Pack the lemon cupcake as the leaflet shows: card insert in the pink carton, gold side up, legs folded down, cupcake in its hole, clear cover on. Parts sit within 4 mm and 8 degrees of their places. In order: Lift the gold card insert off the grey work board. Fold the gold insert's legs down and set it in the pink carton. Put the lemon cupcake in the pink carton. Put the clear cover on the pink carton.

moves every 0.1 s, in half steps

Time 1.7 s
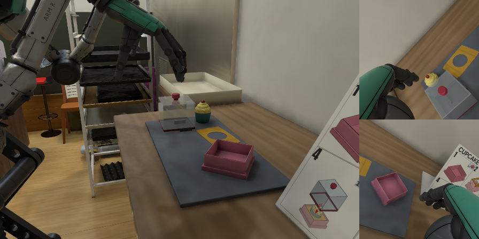C520 R484526378500600501600500506096t515488623i521606624m504606625r487607622l472604602e423542335 L479526464500600500400500495096t515512623i521394624m504394625r487393622l472396602e402539483

hold
B503503500
B511510500
B520518500
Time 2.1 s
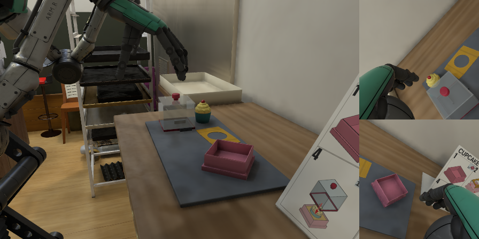C520 R486525380500600501600500506096t515488623i521606624m504606625r487607622l472604602e425542337 L480525466501600500400501495096t515512623i521394624m504394625r487393622l472396602e403539484

B526523500
B525522501
B518516501
hold
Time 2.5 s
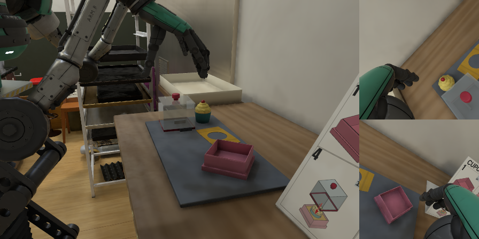C520 R497527391499600500600501506096t515488623i521606624m504606625r487607622l472604602e434542346 L491527476499600499400499495096t515512623i521394624m504394625r487393622l472396602e412539493

hold
hold
hold
hold
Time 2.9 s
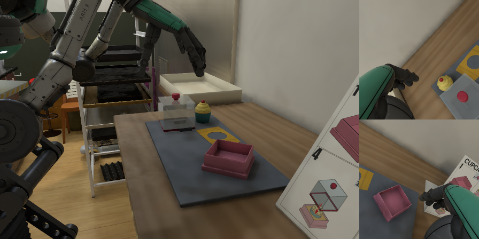C520 R495526389500600501600500506096t515488623i521606624m504606625r487607622l472604602e434542346 L489525474500600500400500495096t515512623i521394624m504394625r487393622l472396602e412539493

R506502506 L506504506
hold
hold
hold
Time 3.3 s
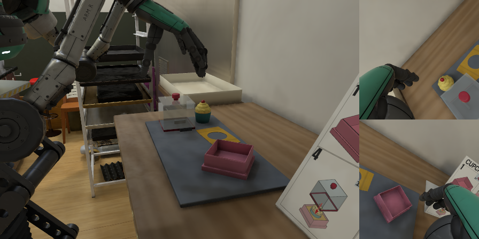C520 R495526389500600501600500506096t515488623i521606624m504606625r487607622l472604602e434542346 L489526475500600500400500495096t515512623i521394624m504394625r487393622l472396602e413539494

hold
hold
Rm500497500
Ri498500500m500480498r500487501l500497502
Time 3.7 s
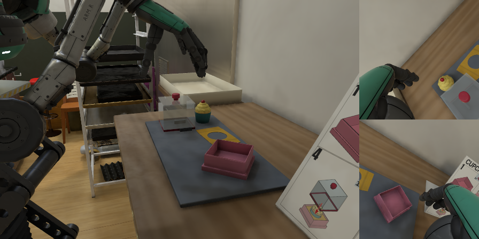C520 R495526389500600501600500506096t515488623i521606624m504604625r487606622l472604602e434542346 L489526475500600500400500495096t515512623i521394624m504394625r487393622l472396602e412539494

Ri496500500m500453483r500460494l502476507
Ri495500500m502445459r502440468l506444494
Rm503463455r503451451l507440465
Ri498500500m502487469r503478455l504465454
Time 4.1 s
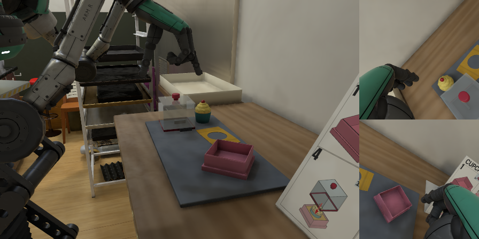C520 R495526389500600501600500506071t515488623i516604624m506544581r490541581l479539583e434542346 L489526475500600500400500495096t515512623i521394624m504394625r487393622l472396602e412539494

Rr501496477l501493468
hold
Rt500501500i500499500r500500497l501501495
R504506507500498500500t500506502i500493502e503498494 L499500498500504500500
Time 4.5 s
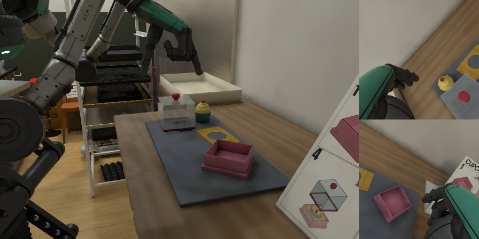C520 R495526389500600501600500506070t515489623i515604624m506544575r490540567l479539561e434542346 L489526475500600500400500495096t515512623i521394624m504394625r487393622l472396602e412539494

R511516519500496500500t500511501i500488501e506494483 L499502498498510501500e493494513
R521532537500494500500t500514500i500485497e514488472 L499502498498512501500
R529546555501490497500t500511498i500489494e522480465 L500502500497514499500e488490520
R536558564501488497500t500509493i500489487e528474464 L499504498497514499500e489490522
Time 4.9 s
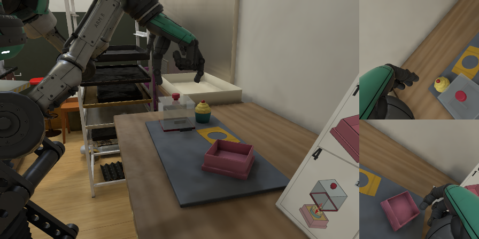C520 R500533398500600500599500511045t515504623i515586620m506544575r490540566l479539560e437539341 L489526474500600499400500504096t515512623i521394624m504394625r487393622l472396602e411538496

R539564570502486499500t500511486i501489486e533468472 L499504498498514501500e489490522
R541566573502486499500t500510485i501490490e529470491 L499502498497514502500e492490518
R542566575502486499500t501510489i501491495e526472506 L499502498497514502500
R540566576503486496500t501511495i501491499e519482526 L497502499498514501500e491494512
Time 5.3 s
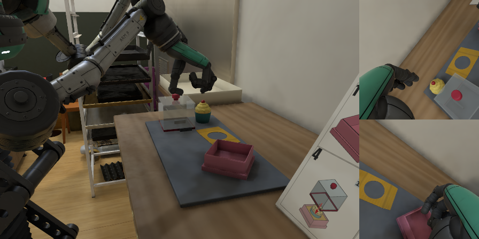C520 R509547413500600500598500521024t516518607i517572608m506544575r490540566l479539560e443533339 L489527474498600497401499514096t515512623i521394624m504394625r487393622l472396602e409536500

R540566576503486496500t501510499i500495500e511492540 L496504497497514499500
R540566576503486496500t500503500i500497500 L499504498497514499500
R540564576503486496500 L499502498497514502500
R536568569503486496500t500499500 L499502498497514502500
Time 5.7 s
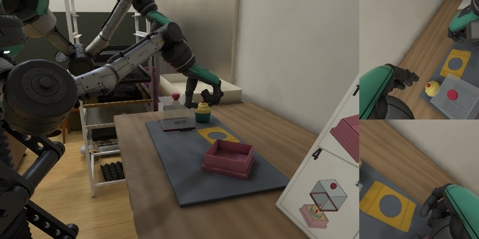C520 R517560428502600500595498530017t517523607i517568608m506544575r490540566l479539560e446531349 L489528474497600495403499524096t515512623i521394624m504394625r487393622l472396602e408536501

R530572557501486497500t500499500 L498502497498514501500
R518564536501490497500t501504498i501495498m500500498r500501499l500500499
R507550517503492496500t501503500i500499500m500499500r500501500 L499500498500504500500
R500530504t500501500i500501500
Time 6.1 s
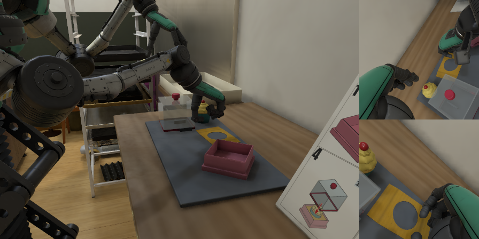C520 R521572435503600501593497537013t517526606i517566607m506543574r490540565l479539559e445530357 L488528473497600495404499529096t515512623i521394624m504394625r487393622l472396602e408536501

R498514501t500500501m500500501
Rl500500501
hold
hold
R501510502
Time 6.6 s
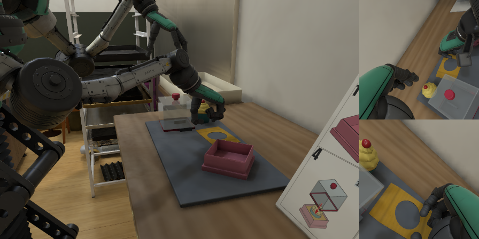C520 R520573435503600502593496537014t517526607i517567607m506543574r490541566l479539560e445531357 L488528473497600495404499529096t515512623i521394624m504394625r487393622l472396602e408536501

R499528503e504496503
R499546503e505494502
R501552502e504496503
R498548501e500500504
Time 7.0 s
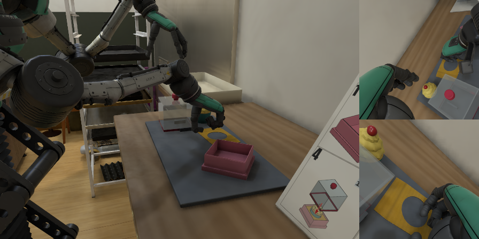C520 R521581436503600501593497537014t517526607i517567607m506543574r490541566l479539560e445530357 L488528473497600495404499529096t515512623i521394624m504394625r487393622l472396602e408536501

R498536501500500500500e500500504
R500520500e501498502
hold
Rt500504500i500497501
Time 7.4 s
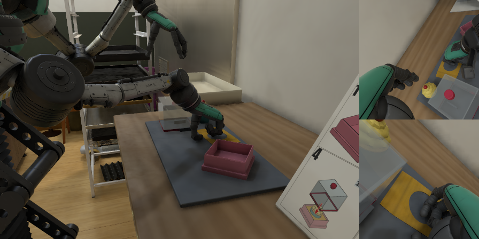C520 R520586436503600501593497537014t517526606i517567607m506543574r490541566l479539560e445530358 L488528473497600495404499529096t515512623i521394624m504394625r487393622l472396602e408536501

Rt500505500i500496500
Ri500495500
Ri501495500
Ri501495500
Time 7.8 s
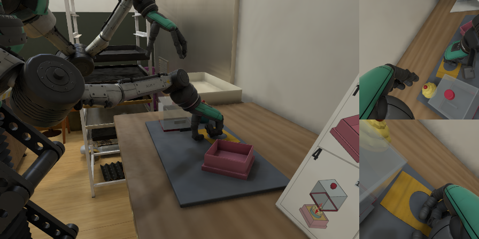C520 R520586436503600501593497537008t517530606i518562608m506543574r490541566l479539560e445530358 L488528473497600495404499529096t515512623i521394624m504394625r487393622l472396602e408536501

Rt501502500i501495500
Rt500503500i500495500
Rt500504500i500495500
Rt500504500i500495500
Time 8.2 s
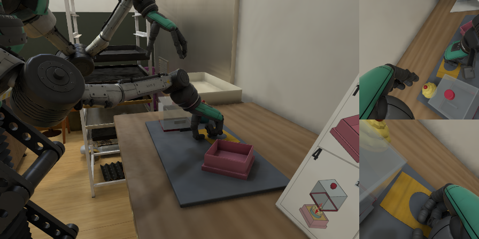C520 R521586436503600501593497537003t517532606i518557608m506543574r490541566l479539560e445530358 L488528473497600495404499529096t515512623i521394624m504394625r487393622l472396602e408536501

Rt500501499i500499499
R499504498t501502498i501498498m500500498r500500498l500500498
Rm500500497r500500497
Rm500500497l501500497
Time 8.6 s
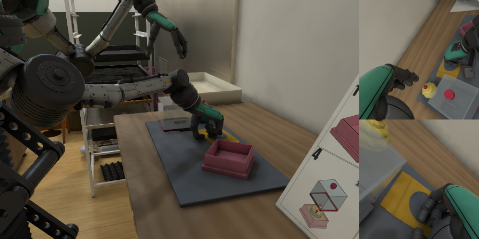C520 R521586436503600501593497537002t518533606i519558608m506544572r490541563l479539558e445530357 L488528473497600495404499529096t515512623i521394624m504394625r487393622l472396602e408536501

Ri500497499m500500497r500500497
hold
Rm500500498l500501498
hold
R500500500
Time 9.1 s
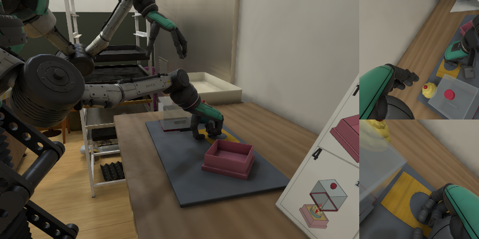C520 R520586436503600501593497537003t518533606i519558608m507544569r490541561l479540555e445530357 L488528473497600495404499529096t515512623i521394624m504394625r487393622l472396602e408536501

R500496500
R500490500
R500482500
R500474500
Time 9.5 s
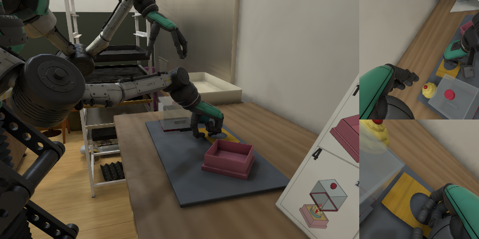C520 R520584436503600501593497537002t518533606i518558608m507544569r490541561l479540555e446530357 L488528473497600495404499529096t515512623i521394624m504394625r487393622l472396602e408536501

R500456500500498500500
R500434500500496500500
R500410500499492503500
R496394500499488503500
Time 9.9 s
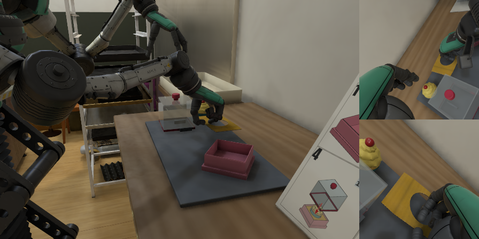C520 R520572436503600501592497539002t518533606i518558608m507544569r490541561l479540555e448528355 L488528473497600495404499529096t515512623i521394624m504394625r487393622l472396602e408536501

R483386503499486503500t499501499m500500499r499501499e524470482
R462392505499486503500e520474479
R432410510499484503500
R410434512497484504500 L500502496498502501500t500497501i500503501m500504500r500504500l500503502
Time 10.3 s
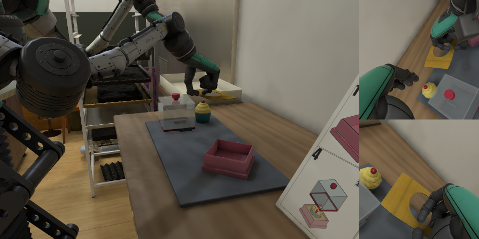C520 R513550437502600501587498549002t517533606i518558608m507544568r490541560l479540555e451523350 L488528473497600495404499529096t515512623i521394624m504394625r487393622l472396602e408536501

R393462514497484504500 L498510480498512501500t500496501i500505501m500505500r500505500
R384482515499486503500 L498520464496524500500t500495501m500505500r500505500l500503502
R380498515499486503500 L500530452494532501500t500493502i500505501
R386514514497486504500 L501536444494536501500t500499500i500501500
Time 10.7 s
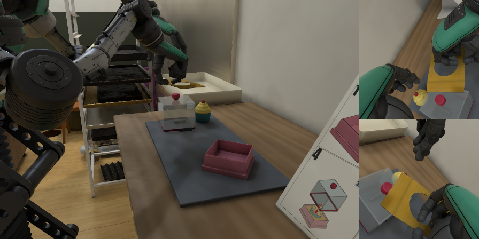C520 R490545439501600501582499557002t517533606i518558608m507544568r490541560l479540555e448528347 L488532467495600493410499543091t515506625i521400626m504399625r488399622l472399604e408537499

R403542511497486504500e479528487 L499536441494538501500
R427564509497486504500 L498538444495538503500
R459564505499488503500 L501544453493538504500i500499500
R482546501 L501548465492536502500
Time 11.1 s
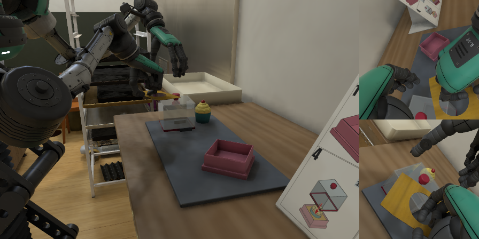C520 R475555441500600499576500565002t517533606i518558608m507544568r490541560l479540555e444533344 L488540455491599491424499565092t515507624i521400625m504400625r488399622l472399604e410539496

R496526500 L500548479494530501500
L500540491496522500500
R500500500 L499522498
hold
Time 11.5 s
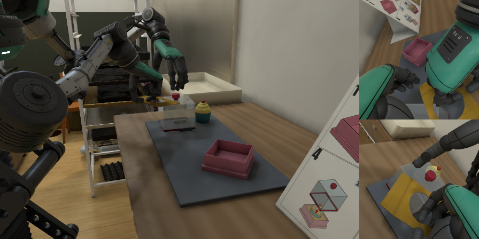C520 R475559441499600499576501565002t517533606i518558608m507544568r490541560l479540555e443534344 L488548453489599489436501577092t515507624i521400626m504400625r488399622l472399604e409541495

L500500500
hold
R500502500 L499506498t500502500i500498500m500498500r500498500l500499499
R497510499502500499500 L494524494
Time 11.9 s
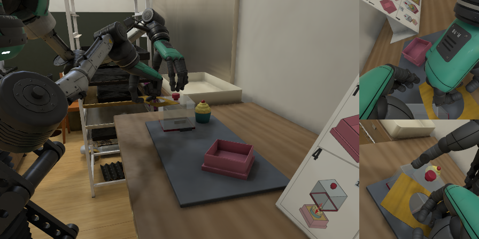C520 R475559441499600500576501565002t517533606i518558608m507544568r490541560l479540555e443534343 L488549452489599489436501577095t515508624i521398625m504399625r487398622l472399604e409541494

R496518500503500498500 L491542489
R496518500503500498500 L490546487502500499500l501501501
R496514500503502496500 L491542489
R497508499 L496534493l500500501
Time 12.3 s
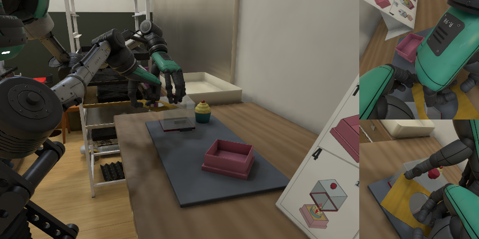C520 R474562441502600502576498565002t517533606i518558608m507544568r490541560l479540555e441536342 L486558450489599489436501577096t515509624i521398625m504398625r487397622l473399604e404543493

L499528498
L500522500
R500500500 L500518500l500498499
L500514500
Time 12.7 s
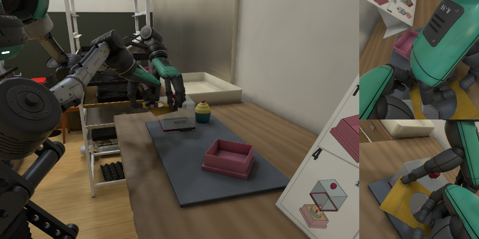C520 R474563441502600502576498565002t517533606i518558608m507544568r490541560l479540555e441536342 L486562450489599490436501577096t516509624i521398625m504397625r487397622l472399604e402544493

Rt500501500i501496498 L498512501t499495500i500502500m500504500r500504500l500503502
L498510501t499498500i500503500m500501500r500505500l500504502
L498510501i500504499r500505500
Rt500500499 L498508501t500490502i500503501m500503500r500503500
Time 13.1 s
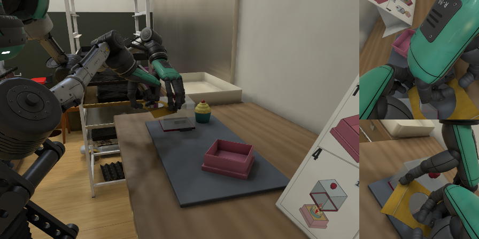C520 R474563441502600502576498564002t517533607i519557608m507544568r490541560l479540555e441536342 L486563450489599490436501577095t515509623i521400625m504398625r488403622l472403606e402544493

L497506504m500503501
L497506504t500489502i500504501m500505501r500503500l500502501
Li500505501
L498504501m500505500
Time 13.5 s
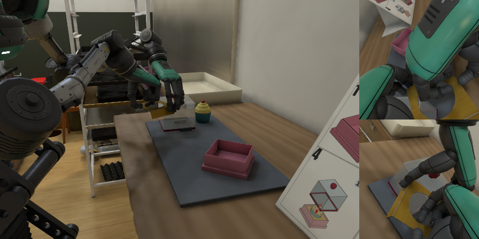C520 R474563441502600502576498564003t517532606i519557608m507544568r490541560l479540555e441536342 L486564451489599490436501577086t516503625i521402626m504401626r488406622l472404607e401544493

Lt500493501i499505501
Lt500491501i499505501
Lt500490501i500506501m500503500l500501500
Lt500489501i500507501m500504500r500501500
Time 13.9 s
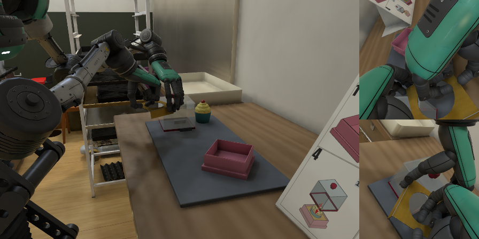C520 R474563441502600502576498564003t517532606i519557608m507544568r490541560l479540555e441536342 L485564451489599490436501577083t515501625i521403626m504403625r488406622l473406607e401544493

Lt500488501i500508501
Lt500487501i499508501m500505500
Lt500486501i499509501r500501500l500501501
Lt500484501i500510501m500505500
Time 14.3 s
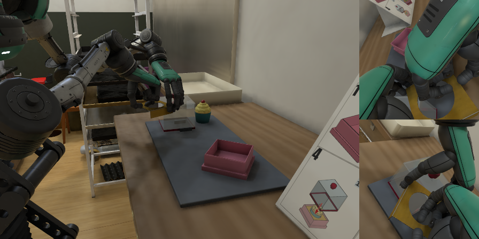C520 R474563441502600502576498564003t517532606i519557608m507544568r490541560l479540555e441536342 L485564451489599490436501577081t515500625i521404626m504404625r488407622l472405607e401544493

Lt501483501
Lt501481500i500511501m500505500r500501500
hold
Lt501483500i499509501
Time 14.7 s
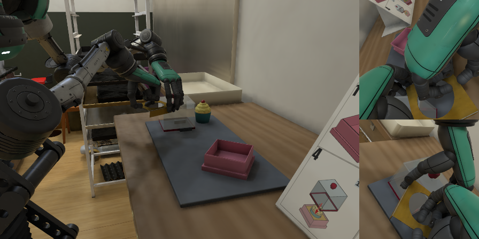C520 R474563441502600502576498564003t518532606i519557608m507544568r490541560l479540555e441536342 L485564451489599490436501577079t515499625i521404626m504405625r488408621l473406607e401544493

Lt501489501i499507501m499502501
Lt501494501i499505501m499501501
Ri500498499 Lt500497500i500503500m499500500
Ri500499500 Lt500498500i500502500
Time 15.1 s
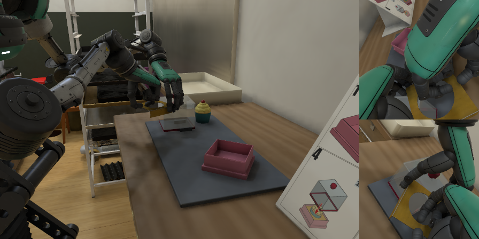C520 R474563441502600502576498564003t517532606i519557608m507544568r490541560l479540555e441536342 L485564451489599490436501577082t515501625i521403625m503404626r488408621l473406607e401544493

Rt500499500i500501500
Rt500498500i500502500 Lt500498501m501500500l499500500
Rt500497500i500503500 Lt500499500i500501500
R500500500t500495500i499508500m500500502r500500502l500500501
